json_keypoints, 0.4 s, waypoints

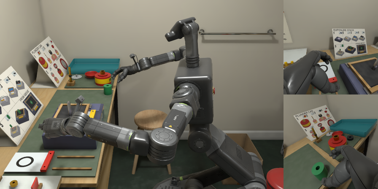R 546 -351 101, 58 53 -62, 68 -74 0, 70, tips 15 5 125, 24 89 125, 6 89 126, -10 40 66, -21 39 60. L 560 421 189, 30 -63 -72, -95 -23 -20, 70, tips 15 -4 124, 24 -89 125, 6 -89 125, -10 -41 66, -21 -39 60. Base. Camera 1 1318 831, 19 -88 -44, -98 -22 0
{"right": {"points": [476.5, -414.7, 175.5, 515.2, -318.1, 100.8, 576.0, -384.2, 100.7], "thumb": [14.6, 4.5, 124.5], "index": [23.5, 89.4, 125.0], "middle": [6.0, 89.3, 125.7], "ring": [-9.6, 40.5, 66.4], "little": [-20.9, 39.2, 59.6]}, "left": {"points": [524.6, 495.9, 275.9, 517.4, 410.6, 180.5, 603.1, 430.8, 198.3], "thumb": [14.6, -4.3, 123.9], "index": [23.6, -89.2, 125.2], "middle": [6.4, -89.1, 125.1], "ring": [-10.2, -40.5, 66.0], "little": [-21.2, -39.4, 59.8]}, "base": [0.0, 0.0, 0.000]}

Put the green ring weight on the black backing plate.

{"right": {"points": [520.0, -372.9, 128.5, 558.4, -276.1, 53.8, 619.4, -342.3, 53.6], "thumb": [14.7, 4.6, 124.6], "middle": [5.9, 89.2, 125.7], "ring": [-9.6, 40.5, 66.5], "little": [-21.3, 38.5, 60.2]}, "left": {"points": [525.5, 496.1, 275.2, 518.5, 410.7, 180.0, 603.7, 430.9, 197.6], "thumb": [14.7, -4.9, 123.8], "index": [23.6, -88.8, 125.1], "middle": [6.4, -88.7, 125.0], "ring": [-10.3, -40.3, 65.3], "little": [-20.8, -39.5, 60.0]}}
